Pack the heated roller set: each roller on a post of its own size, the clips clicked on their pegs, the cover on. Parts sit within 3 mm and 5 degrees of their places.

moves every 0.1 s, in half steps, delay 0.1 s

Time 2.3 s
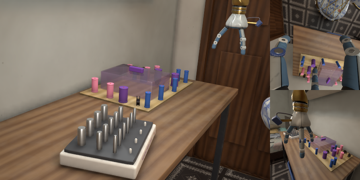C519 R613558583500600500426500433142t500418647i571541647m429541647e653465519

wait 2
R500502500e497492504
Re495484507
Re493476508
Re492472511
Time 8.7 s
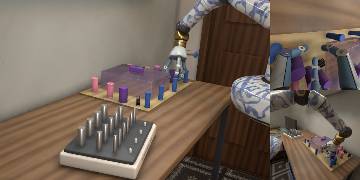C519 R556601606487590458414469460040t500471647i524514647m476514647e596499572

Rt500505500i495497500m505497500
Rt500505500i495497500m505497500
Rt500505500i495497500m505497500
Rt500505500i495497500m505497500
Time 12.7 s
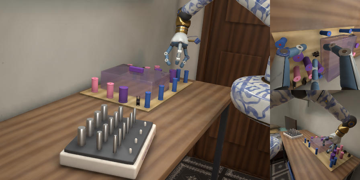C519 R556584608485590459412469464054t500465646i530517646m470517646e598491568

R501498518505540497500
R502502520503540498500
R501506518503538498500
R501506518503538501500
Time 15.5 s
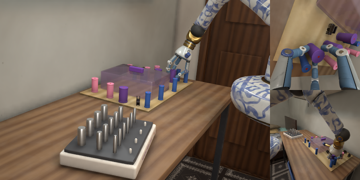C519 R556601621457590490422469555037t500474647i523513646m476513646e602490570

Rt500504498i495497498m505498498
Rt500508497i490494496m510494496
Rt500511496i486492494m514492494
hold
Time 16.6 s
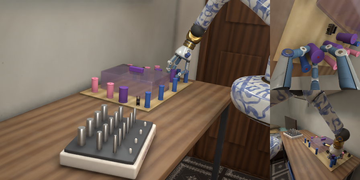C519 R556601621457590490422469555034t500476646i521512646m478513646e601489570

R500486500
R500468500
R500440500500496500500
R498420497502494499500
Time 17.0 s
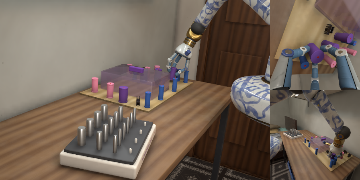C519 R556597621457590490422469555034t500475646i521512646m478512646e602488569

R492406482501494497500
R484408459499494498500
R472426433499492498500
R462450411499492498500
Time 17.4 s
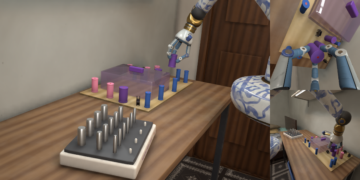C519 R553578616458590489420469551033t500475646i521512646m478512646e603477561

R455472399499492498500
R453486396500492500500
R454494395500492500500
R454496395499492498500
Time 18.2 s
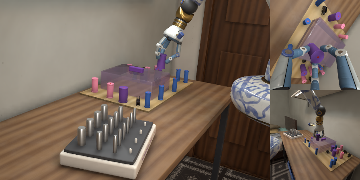C519 R534572573461591485414470541033t500475646i521512645m478512646e599461537

R454498395500492500500i489494496m512492495
R454496395500492500500
R454496395500492500500
R454496395499492498500
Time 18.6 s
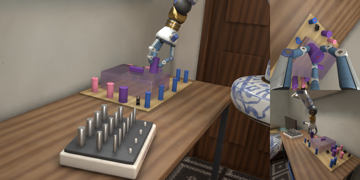C519 R526572554463591484412471537033t500475646i521512646m478512646e597459528

R454496395499492498500
R454496395500492500500
R453496393500492500500
R454496395500492500500
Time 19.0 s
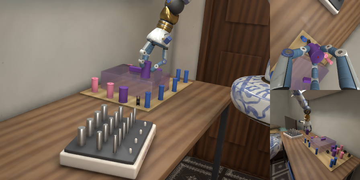C519 R515571529465592482409471531033t500475646i521512646m477512646e594458520

R454496395500492500500
R454498395500494500500e475512448
R454496395500494500500e473514444
R453496393500492500500
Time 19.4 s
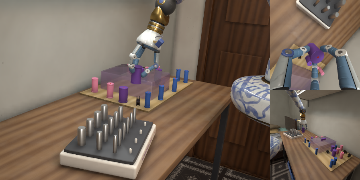C519 R506571510466592480408472527033t500475646i521512646m477512646e589460510

R454496395500492500500
R454496395500492500500
R454496395498492501500
R454496395498492501500
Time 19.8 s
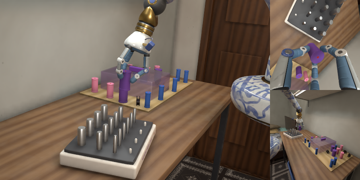C519 R495570485468592478406473521033t500475646i521512646m477512646e583464499

R455496397501492502500i490493496
R454496395501492502500
R454498395498494501500
R454498395498494501500
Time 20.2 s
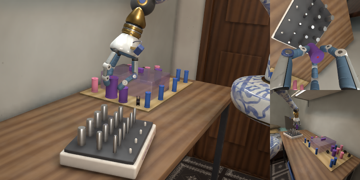C519 R486570463470592477405473516033t500475646i521512646m478512646e577472488

R454500395498492501500
R455504397499492503500
R460508405499492503500
R463510415499492503500
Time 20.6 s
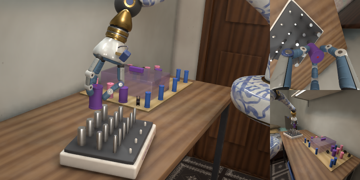C519 R477570444471593475404473512033t500475646i521512646m478512646e570485478

R473512435498494501500
R481512458498496501500
R491506480
hold
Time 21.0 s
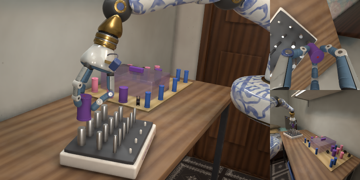C519 R471573430472593474404473508033t500475646i521512646m478512646e565499472

hold
hold
hold
R497510502503500501500
R492518502505500502500
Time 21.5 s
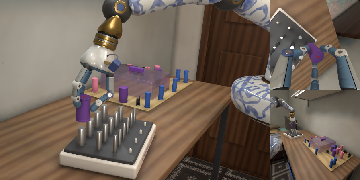C519 R471573429472592474404473508033t500475646i521512646m478512646e565500471

R494522501
R498516501
R501518502
R500524500
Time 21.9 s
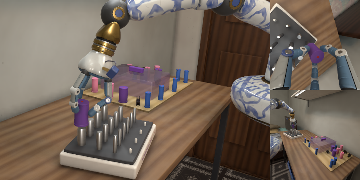C519 R470577430471593476404472507033t500475646i521512646m478512646e564503471

R500532500
R500538500
R500544500
R499546498
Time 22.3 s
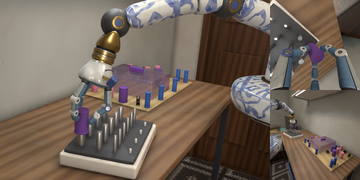C519 R470583430471593476404472507033t500475646i521512646m478512646e563506470

R500536500
R500524500500500500500
R500512500
hold
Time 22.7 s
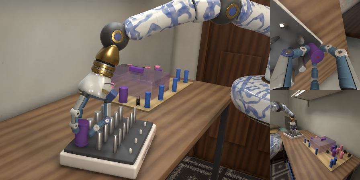C519 R470591430471593476404472507033t500475646i521512646m477512646e562510470

hold
Rt500505498i495497498m506496497
R499500498t500499500i499500500m500499500
Ri501500500m499500500
Rt500498500i502501500m499501500
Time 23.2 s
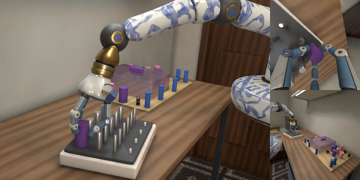C519 R470591430471593476404472507035t500475646i521512646m477512646e562510470

R500500500t500498500i502501500m499501500
Rt500497500i503501500m498502500
hold
Ri502501500
Rt500499500i502502500
Rt500499500m500501500
hold
R500498500t500499500
R500496500
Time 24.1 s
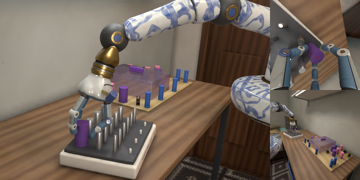C519 R470591430471593476404472507044t500470646i526515646m474515646e562510470

R500496500
R500490500
R501480502
R501464502503500501500
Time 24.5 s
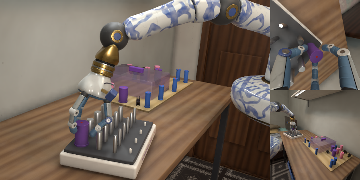C519 R470590430471593476404472507045t500469646i526515646m474515646e562510470

R500446500507500501500
R500434509509502500500
R501428530510502501500
R497438559510502501500e515450510
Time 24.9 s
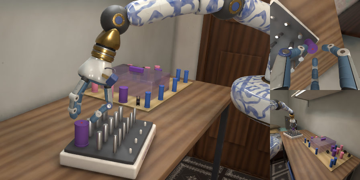C519 R470579431471594481404472506045t500469646i526515646m474515646e564506469

R495458588510502501500e514450520
R494480607510502501500
R493496614510502501500
R493506614510502501500
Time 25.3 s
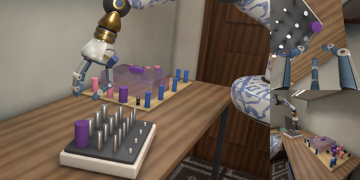C519 R469572447469594486405470505045t500469646i526515646m474515646e566495474

R493512614510502501500
R493514614510502501500
R495512613511502503500
R495514613513502502500
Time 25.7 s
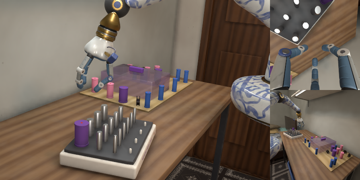C519 R467573471468594493405468504045t500469646i526515646m474515646e566490482

R492514612510504501500
R492514612510504501500
R493514614511502503500
R495514613511502503500
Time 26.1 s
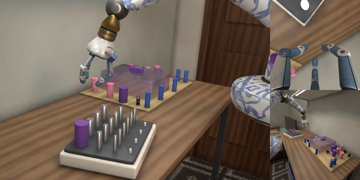C519 R466577498466594501406466504045t500469646i526515646m474515646e564489491

R494514611510502501500
R494514611510502501500
R494514611510502501500
R492514612511502503500
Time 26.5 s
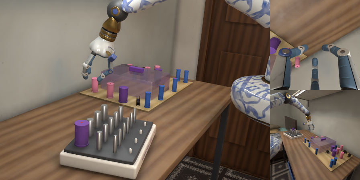C519 R465580521466594508406465502045t500469646i526515646m474515646e562491500

R492514612511502503500
R495518613511502503500
R494518611511502503500
R493522605511502503500
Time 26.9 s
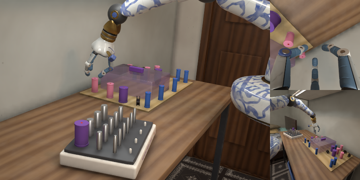C519 R464583545464592515407464501045t500469646i526515646m474515646e560496510

R494524595511502503500
R496524578508502502500
R497520557508502502500
R498512533
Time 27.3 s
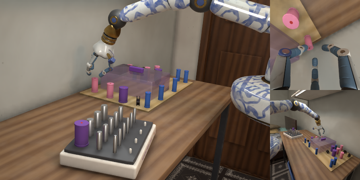C519 R463588564464591521407463500045t500469646i526515646m474515646e558505520

R498504513
R499500503
hold
hold
hold
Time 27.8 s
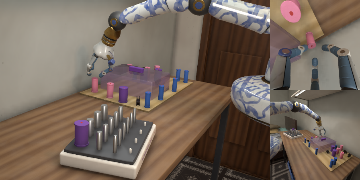C519 R462589567463590523407462499045t500469646i526515646m474515646e557508522

R505526502t500504500i497498500m504498500
R506552503
R505556504t500504500
R503540501t500504500i497498500m504498500
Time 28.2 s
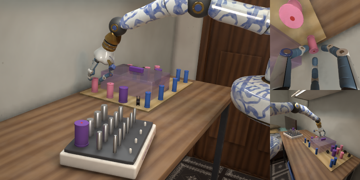C519 R463596567463590523407462499039t500472646i524514646m477513646e557510522

R503522501t500504500i497498500
Rt500504500i497498500m504498500
Rt500504500i497498500m504498500
Rt500504500i497498500m504498500
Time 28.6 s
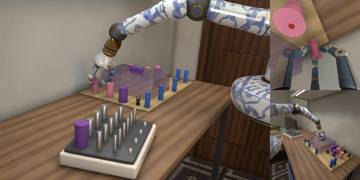C519 R464600567463590523407462499031t500477646i521512646m480512646e556513522

Rt500504500i497498500m504498500
Rt500501499i498499499m502499499
Rt500505498i493496497m507496497
Rt500509496i488493494m512493494
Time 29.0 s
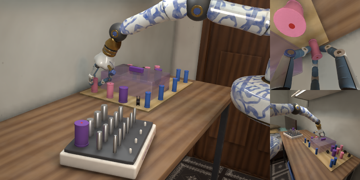C519 R464600567463590523407462499027t500479646i520511646m482511647e556513522

Rt500510495i487493493m513492493
Ri487493494m512493494
R499498498t500509496
R501488493
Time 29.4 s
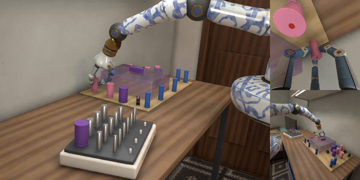C519 R464600567463590523407462499024t500480645i519510646m484509646e556513522

R502476483e503476477
R506460462500498500500
R508450441500494500500
R513450421499494498500
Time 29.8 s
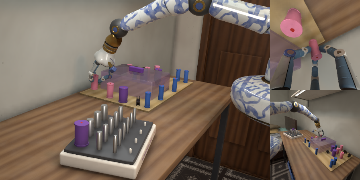C519 R464595562462590523408462498024t500480646i519510646m484509646e557508518

R514456407499496498500
R514464398501496497500
R514472395500494496500
R514476395498494497500
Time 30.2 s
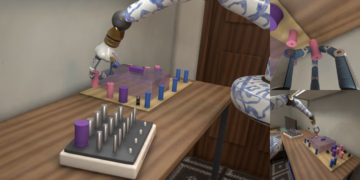C519 R467586542462590522407462494024t500480646i519510646m484509646e560495507

R514478395
R516480394499496498500
R516482394499494498500
R515482393499494498500
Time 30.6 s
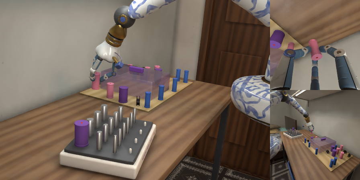C519 R470582520462591519407463491024t500480646i519510646m484509646e564488494

R515480393499494498500
R513480394499494498500
R514482395499496498500
R514480395499496498500m511495494
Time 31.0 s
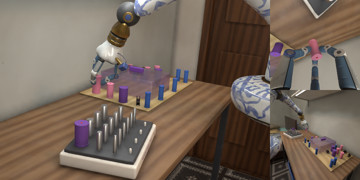C519 R473578498462591517408464488024t500480646i519510646m484509646e569484482

R516480394499494498500
R516480394499494498500
R516482394499494498500e520508450
R515482393499494498500
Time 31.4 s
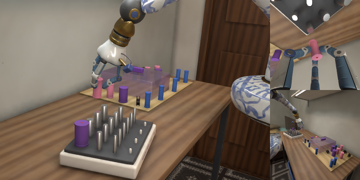C519 R476574476463591516408465484024t500480646i519510646m484509645e574483472

R513482394
R514482395499496498500
R516486394499494498500
R515492393499494498500
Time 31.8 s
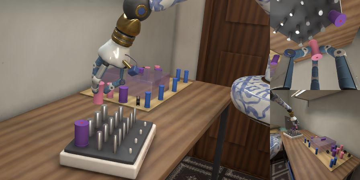C519 R479570454463592514408466481024t500480646i519510646m484509645e577486463

R516498394500494500500
R514510403500494500500i487493494m510495496
R512518415497494499500
R509520438497496499500
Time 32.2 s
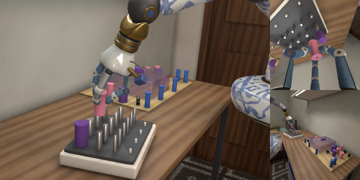C519 R481571432463592513409467477024t500480646i519510646m484509645e579493455

R505518460498496501500
R503510480
hold
R500500500
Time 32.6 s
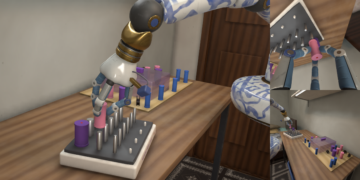C519 R482574425463592511409466476024t500480646i519510646m484510645e578499452

hold
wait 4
R501498502
hold
hold
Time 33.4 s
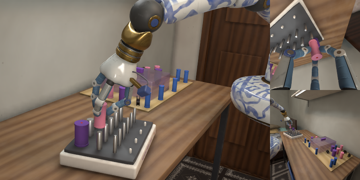C519 R482574425463592511409466476024t500480646i519510646m484510645e578499452

hold
R500508504496500497500
R500518509494500497500
R499524507
R500526500
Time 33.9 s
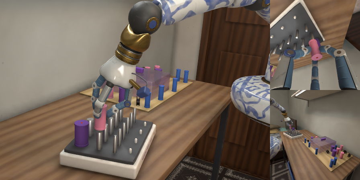C519 R482576426464593509409467477024t500480646i519510646m484510645e578498453

R500534500
R498540501
R501544502
R500544500
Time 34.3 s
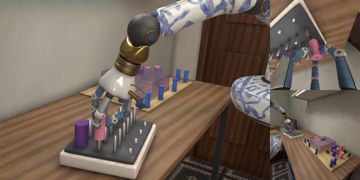C519 R482584426464593508409467477024t500480646i519510646m483510646e577501452

R500536500
R500526500
hold
hold
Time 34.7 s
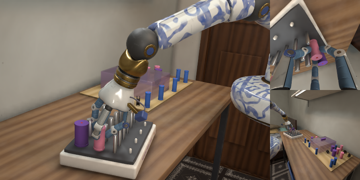C519 R482591426464593508409467477024t500481645i519511646m483510646e576505452

R501502502
hold
Rt500506497i490494495m508496496
Rt500502499i497498499m503499499
R500500500t500499500i501500500m499500500
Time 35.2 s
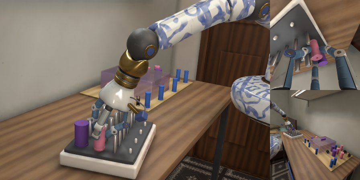C519 R482591426464593508409467477024t500481645i519511646m483510646e576505452

Rt500498500i501500500m499500500
Rt500498500i501500500m499501500
Rt500497500i502501500m498501500
Rt500494500i505503500m494504500
Rt500488501i511506500m489506500
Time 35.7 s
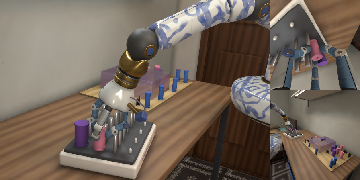C519 R482591426464593508409467477029t500478645i521512646m481511646e576505452

Ri508505501
Rt500492501
hold
Rt500497500
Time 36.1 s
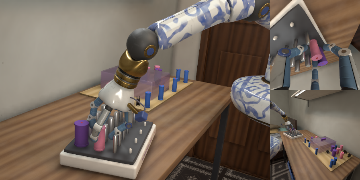C519 R482591426464593508409467477051t500467646i530517647m471517646e576505452

hold
R501498502
hold
R501496502t500498501
R501494502
R501484502t500498501
